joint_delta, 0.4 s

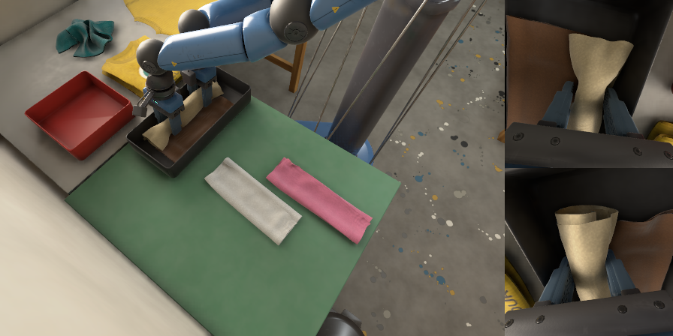R joints -13 5 90 2 -89 -15, 484 -111 826, 11 6 -99, -48 88 0, 44. L joints -29 42 33 -6 -71 -120, 599 -50 827, 11 6 -99, 49 -87 0, 44. Torso joints 747. Base. Camera 600 497 1503, -21 -42 -88, -91 42 1

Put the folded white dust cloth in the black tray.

R496499503500498504504 L502491518500491497504 B500500500
